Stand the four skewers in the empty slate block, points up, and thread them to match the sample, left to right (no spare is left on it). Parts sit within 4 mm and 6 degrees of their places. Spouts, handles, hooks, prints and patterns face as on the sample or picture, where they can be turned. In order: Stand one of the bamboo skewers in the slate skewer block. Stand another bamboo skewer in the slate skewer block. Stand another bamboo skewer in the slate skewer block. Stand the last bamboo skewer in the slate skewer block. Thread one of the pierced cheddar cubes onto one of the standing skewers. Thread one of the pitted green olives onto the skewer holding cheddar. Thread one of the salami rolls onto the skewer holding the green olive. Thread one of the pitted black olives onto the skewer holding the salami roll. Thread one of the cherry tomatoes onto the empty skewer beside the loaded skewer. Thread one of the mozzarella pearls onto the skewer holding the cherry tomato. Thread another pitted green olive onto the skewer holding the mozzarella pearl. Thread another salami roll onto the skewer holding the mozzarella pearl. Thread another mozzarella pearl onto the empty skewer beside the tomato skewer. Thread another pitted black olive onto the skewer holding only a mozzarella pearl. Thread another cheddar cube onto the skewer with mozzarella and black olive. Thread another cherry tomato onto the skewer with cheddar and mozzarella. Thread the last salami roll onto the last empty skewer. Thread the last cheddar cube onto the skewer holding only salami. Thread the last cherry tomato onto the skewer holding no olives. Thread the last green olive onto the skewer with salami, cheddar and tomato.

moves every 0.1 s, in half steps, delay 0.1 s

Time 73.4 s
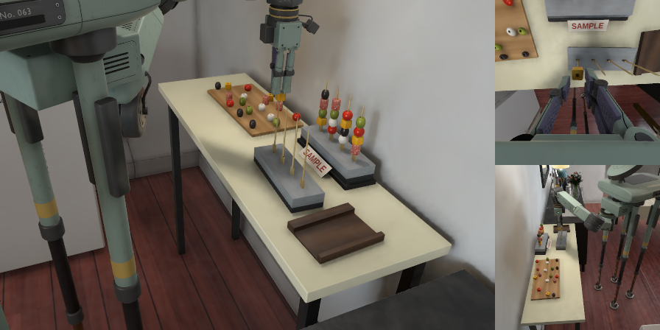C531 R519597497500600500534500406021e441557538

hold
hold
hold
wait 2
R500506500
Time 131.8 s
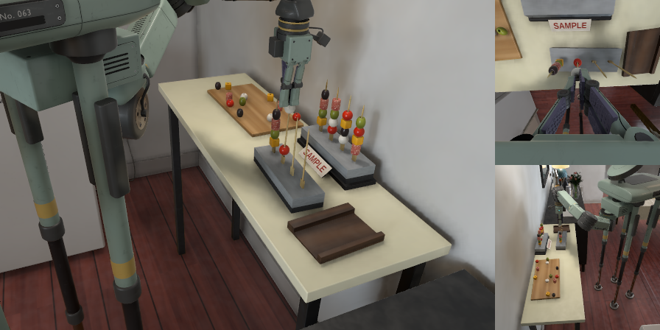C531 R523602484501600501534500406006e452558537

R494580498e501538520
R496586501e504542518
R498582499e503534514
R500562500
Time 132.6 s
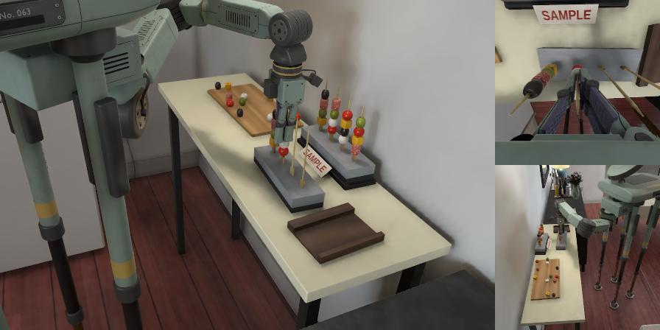C531 R522623483501600501534500406006e452567541

hold
R504494501497500501510
R511482504
R539480514
R562484529502504501500
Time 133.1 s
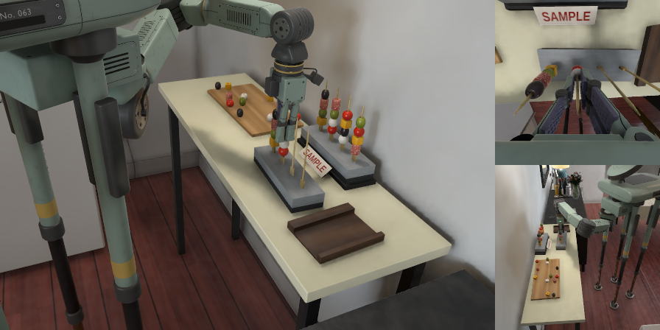C531 R524620484500600499534499406016e454566540

R553498558502514501500
R528508582500526500517
R502514594500532500500
R489516596501536498500
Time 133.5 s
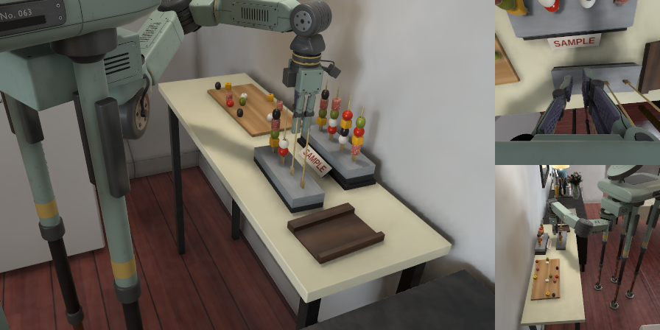C531 R533620498499600500522500402022e453571542

R484516592501536498500
R484516592501536498500
R484518592500536500500
R484518592502536501500
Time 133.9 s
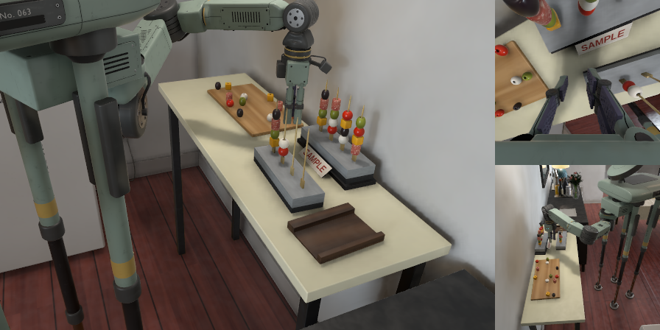C531 R529624518500600499495499400033e443578546

R484518592502536501500
R482518589502534501500
R484526586500534500500
R487532572501530498500
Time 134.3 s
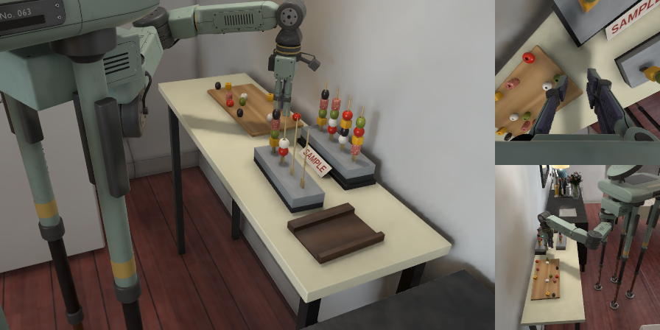C531 R526628538500600499469499405033e437584547

R491532548503518499500
R496524522502508501500
R500516506
R501508503
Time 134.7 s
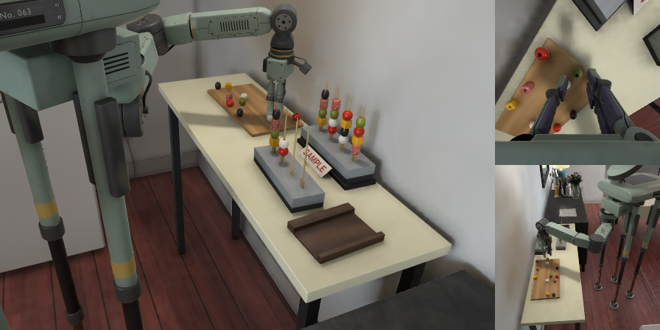C531 R524634546500600499458499409033e435587548

hold
hold
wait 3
R500508500
R500520500501502498500
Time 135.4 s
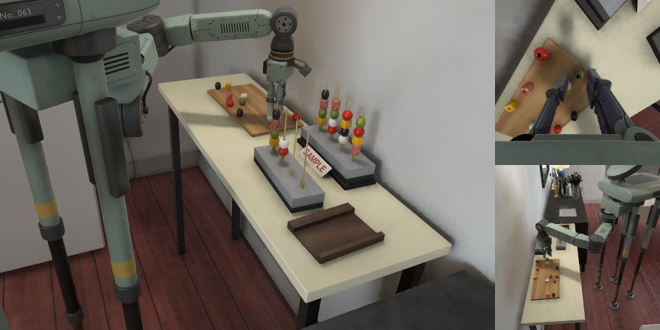C531 R524635547500600500458500409033e435587548

R500530500
R499532497500500500500
R498528499
R500520500
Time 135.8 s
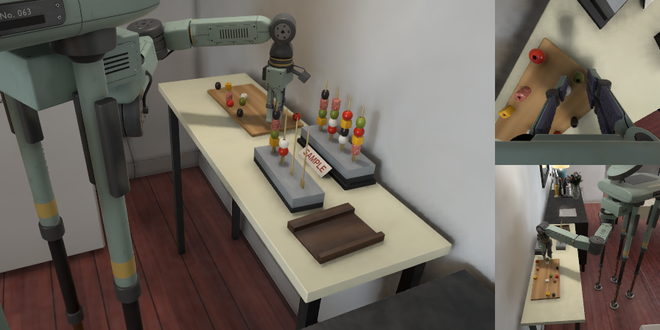C531 R524641546500600500458500409033e434590548

hold
R500502500
R500500500500500500487
hold
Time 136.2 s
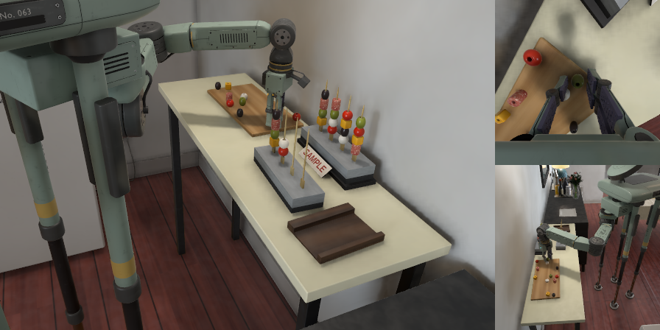C531 R524643547500600500458500409033e434591548

hold
hold
hold
hold
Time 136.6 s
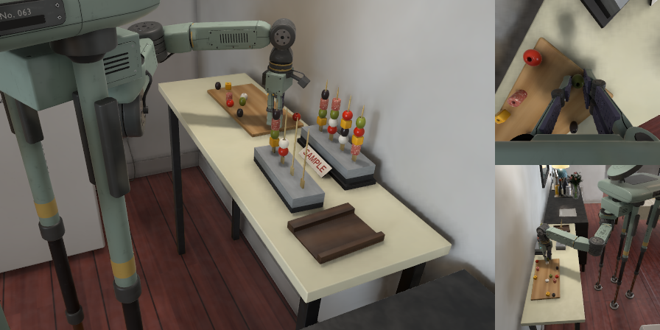C531 R524643547500600500458500409020e434591548

R500486500e500500500
R500470500
R499444496500498500500
R499422491500496500500
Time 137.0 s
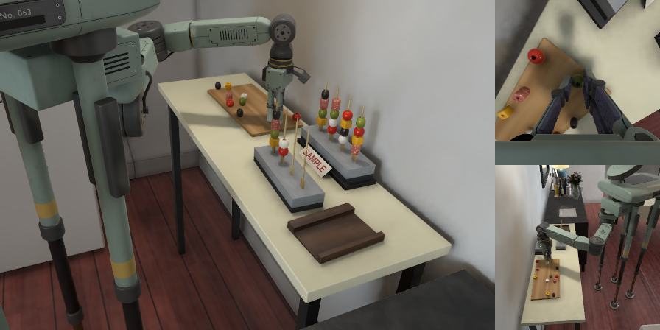C531 R524636546500600500458500409020e434589548

R500408483500492500500e505424487
R499404474500488500500e504416482
R499406461500484500500
R499414451500482500500
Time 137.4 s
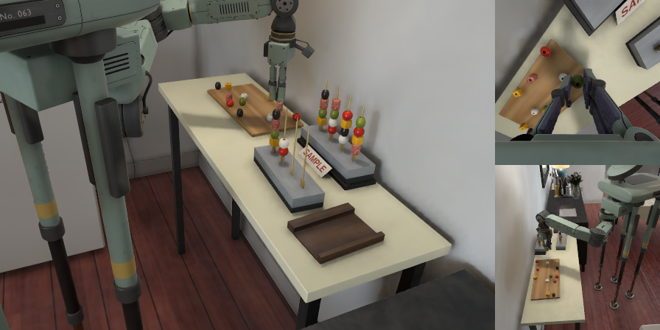C531 R524616541501600500466500406020e435573545

R497424439499478502500
R495430426499474502500
R497444416500470500500e514464486
R496456411500468500500e516470486
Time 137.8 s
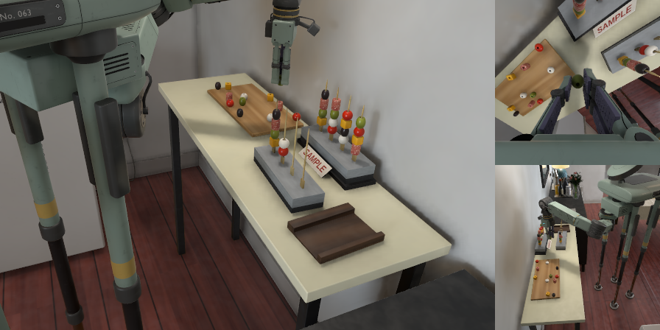C531 R523601525500600501485501401020e437563541

R496468407498466499500
R497474403498464499500
R496478401497464501500e524466481
R496482401497464501500e536486490
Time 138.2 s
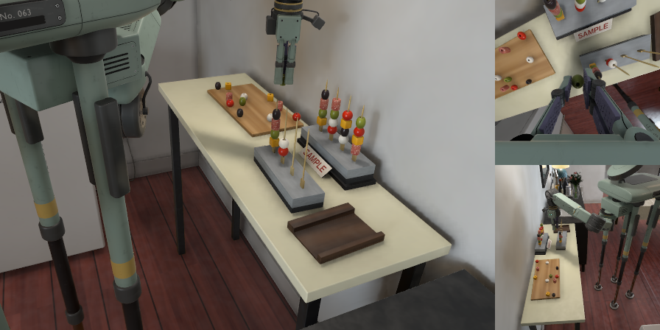C531 R522595504500600501511500401020e441555537

R497486409500468500500e541496494
R497488420500472500500e541498492
R497490444497480501500e532502495
R497494467497488501500e522506499
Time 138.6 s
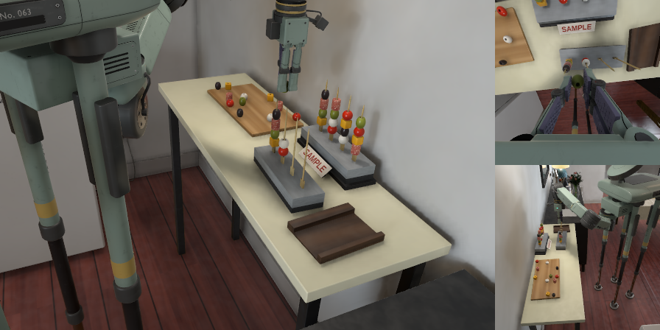C531 R522592487500600501531501405020e449554536

R499498485498494499500e512506502
R500500494500496500500
hold
hold
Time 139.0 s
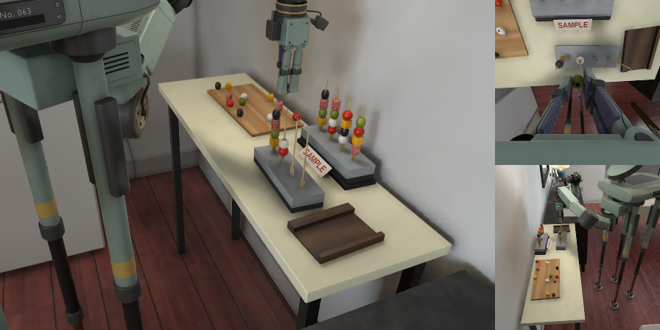C531 R521592485500600501534500406020e451555536

R500500500
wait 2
R504508499
R508518496
R510528495
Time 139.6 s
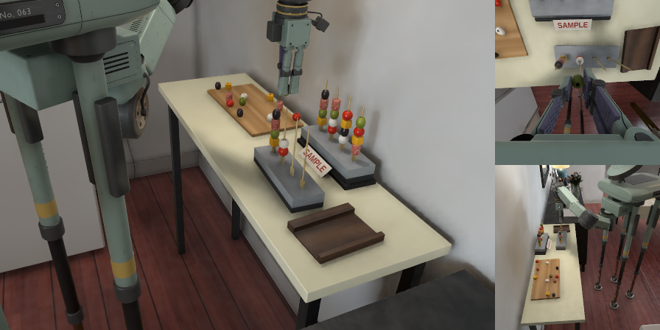C531 R522593485500600500534500406020e451555536

R510532495
R508528496
R503522499
R500518500498500499500
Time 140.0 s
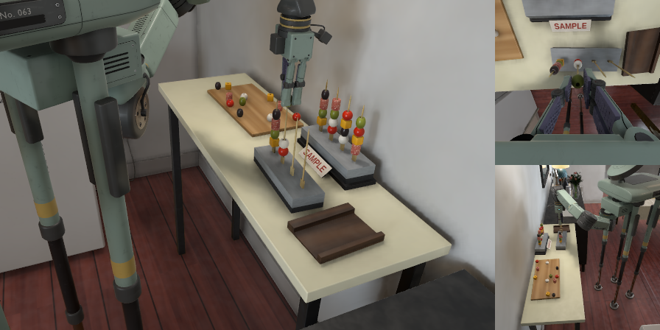C531 R524599484500600501534501406020e453557536

R500516500498500499507
R500510500
hold
hold
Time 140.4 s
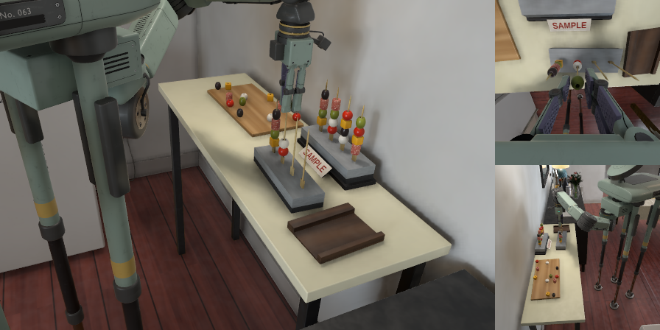C531 R524602484500600500534500406027e453558537

R500496500
R496484499
R492472497
R492472497
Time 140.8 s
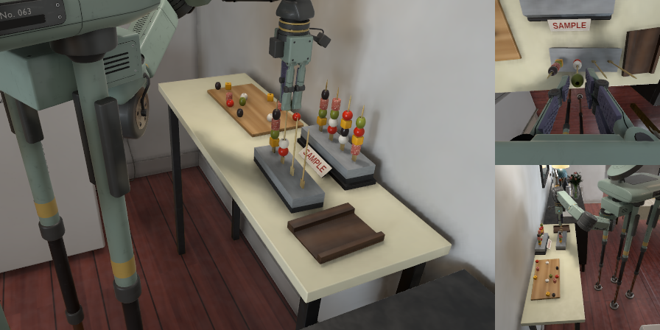C531 R523599484500600500534500406027e452557536

R494478498
R498488499
hold
hold
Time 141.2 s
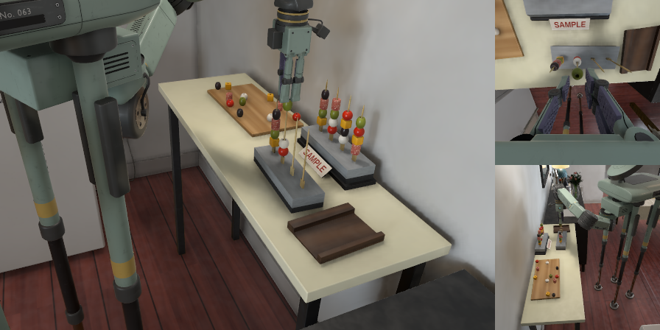C531 R522595484500600500534500406027e452556536

R500500500500500500481
hold
hold
hold
hold
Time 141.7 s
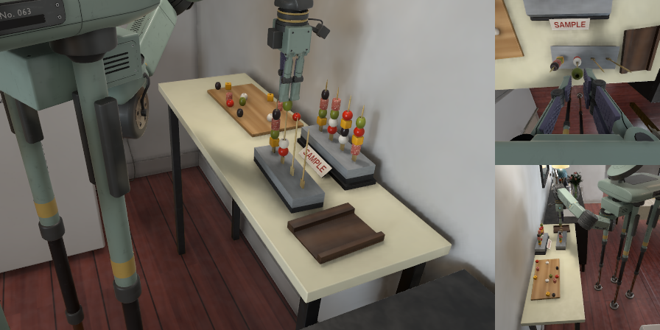C531 R522595484500600500534500406013e452556536

hold
hold
hold
R500506500
R500514500
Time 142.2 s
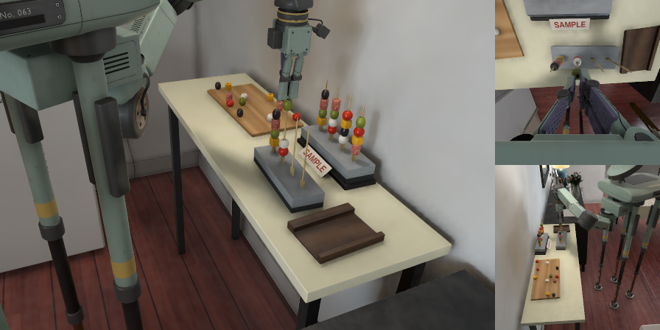C531 R522596484500600500534500406006e452556536

R500524500
R500532500
R500548500
R500564500
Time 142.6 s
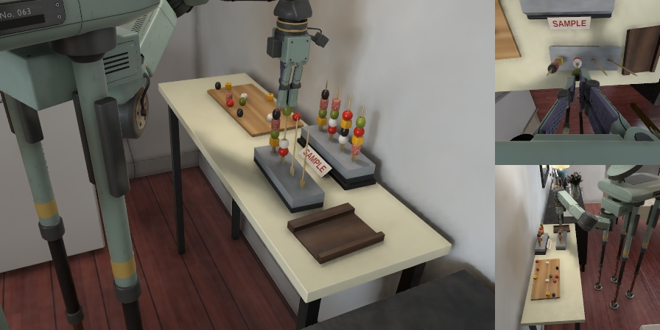C531 R522603484500600500534500406006e451558537

R500568500
R500564500e504530512
R500546500e505524508
R500528500
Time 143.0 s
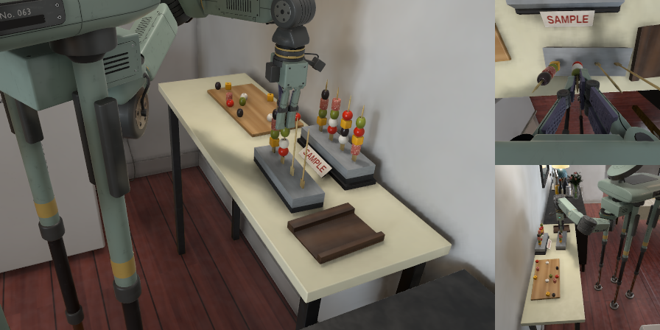C531 R523616484500600500534500406006e452564540

hold
hold
hold
R502492501500500500509
R511480504
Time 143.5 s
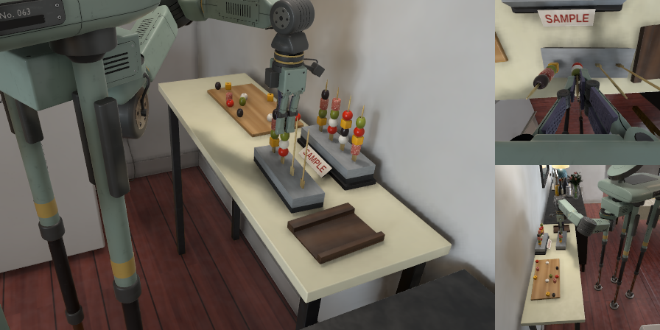C531 R522617484500600500534500406006e452564540

R539478514
R563486531
R557498561501500498500
R532508588502500494516
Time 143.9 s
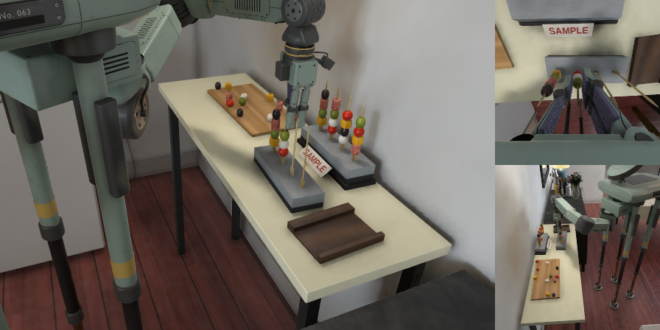C531 R532613488500600500534500406015e457564539

R505514602503500492500
R493518602503500492500
R491518601505500493500
R490518603505500493500
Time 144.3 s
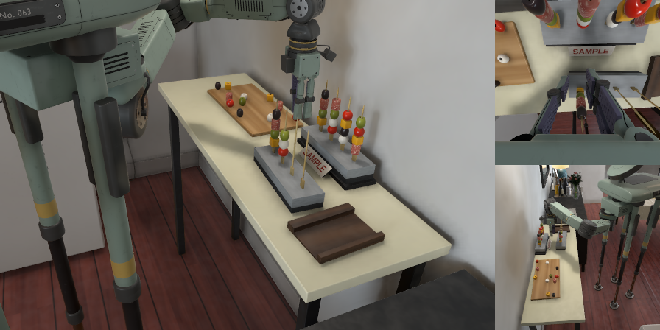C531 R533616510505600501534499406031e445570543

R489518600503500492500
R490520605503500492500
R490520605505500493500
R489518600505500493500e465530509
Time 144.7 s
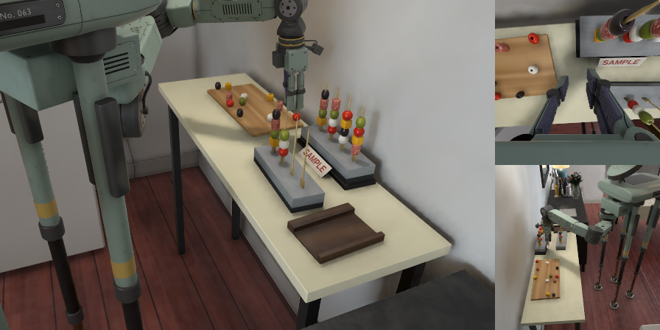C531 R530620532510599503534499406031e435575546

R489518600503500492500
R490520605503500492500
R491520601505500493500
R490522598505500493500
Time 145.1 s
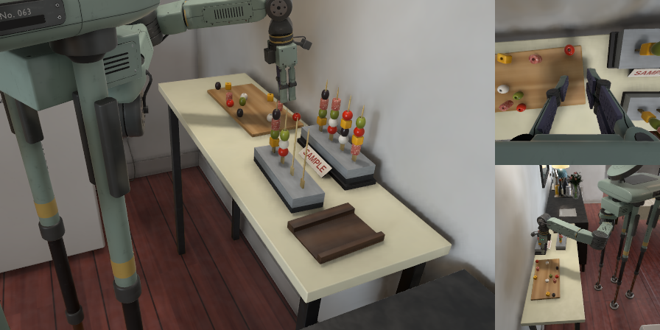C531 R528624554515599505534499406031e430582547

R489528594505500493500
R492532580502500494500
R496530552
R499526525
